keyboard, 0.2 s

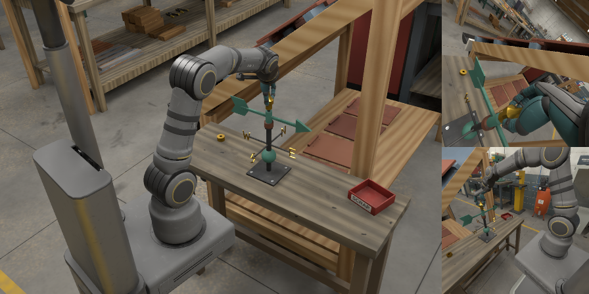R 107 715 1241, 1 100 -1, 28 1 96, 23, tips 12 20 104, 18 56 105, 3 56 105. Base. Camera 1758, -4 58 81, 100 6 0

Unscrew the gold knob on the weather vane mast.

> r1 w1 q24 x15
